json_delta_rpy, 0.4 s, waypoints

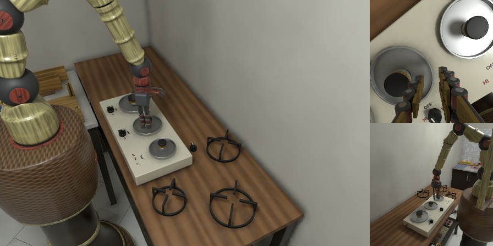R 434 113 155, -1 0 -100, -38 -93 0, 25. Base. Camera 339 -890 1008, 20 73 -66, 96 -27 -1

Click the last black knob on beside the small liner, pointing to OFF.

{"arm": {"position": {"x": 73.4, "y": -28.4, "z": -13.0}, "rotation": {"roll": -0.4, "pitch": -0.7, "yaw": -26.2}}, "base": {"forward": -0.1, "left": 0.0, "turn_left": 0.0}}
